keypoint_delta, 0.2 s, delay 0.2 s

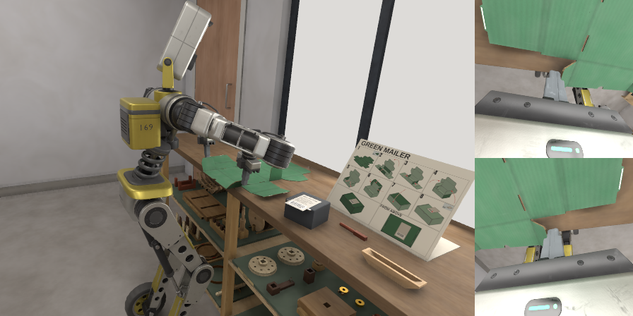R 60 481 1200, -9 98 15, 51 18 -84, 0. L -125 482 1501, 10 98 -16, 51 -19 -84, 0. Base. Camera 1330, 2 30 95, 100 -6 0

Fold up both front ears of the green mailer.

R470491548489492518494498511 L529491453511494482507499489 B500500500
